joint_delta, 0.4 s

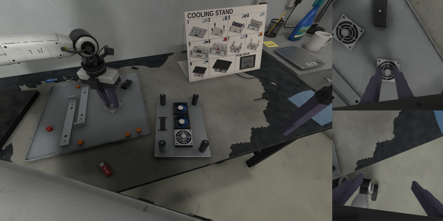R joints -26 132 28 116 -58 71 -140, 392 -295 168, 0 0 -100, 0 -100 0, 128. L joints 95 61 -106 98 -89 78 -141, 463 340 21, 0 0 -100, 3 -100 0, 29. Torso joints 206. Base. Head 15 52. Camera 143 19 469, 60 16 -78, 25 -97 0

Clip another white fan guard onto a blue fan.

L500500500500500500500471 B500500500 E500500
